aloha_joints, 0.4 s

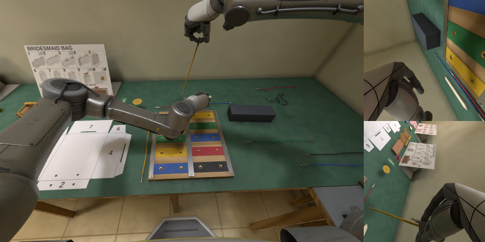R joints 103 62 -82 113 74 -50 6, 701 -90 362, 52 -18 -84, 36 93 2, 0, tips 18 42 122, 19 58 123, 7 49 68, -11 46 60. L joints 76 31 -97 110 -9 -65 30, 653 -87 126, 91 15 -38, -17 99 0, 23, tips 15 -23 122, 17 -78 123, 7 -47 81, -11 -43 72. Torso joints 662. Base. Head -2 49. Camera 134 -5 558, 66 -3 -75, -4 -100 0
[1.328, 0.540, -1.692, 1.924, -0.163, -1.128, 0.531, 0.22, 0.015, -0.023, 0.122, 0.017, -0.078, 0.123, 0.007, -0.047, 0.081, -0.011, -0.043, 0.072, 1.794, 1.075, -1.423, 1.965, 1.295, -0.874, 0.098, 0.00, 0.018, 0.042, 0.122, 0.019, 0.058, 0.123, 0.007, 0.049, 0.068, -0.011, 0.046, 0.060, 0.662, 0.000, 0.000, 0.000, -0.040, 0.848]

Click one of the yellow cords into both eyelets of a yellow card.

[1.325, 0.533, -1.698, 1.909, -0.176, -1.109, 0.525, 0.22, 0.015, -0.023, 0.122, 0.017, -0.079, 0.124, 0.007, -0.047, 0.080, -0.010, -0.043, 0.071, 1.795, 1.103, -1.416, 2.004, 1.324, -0.874, 0.054, 0.00, 0.018, 0.049, 0.119, 0.021, 0.050, 0.118, 0.007, 0.048, 0.068, -0.011, 0.045, 0.061, 0.662, 0.000, 0.000, 0.000, -0.041, 0.848]
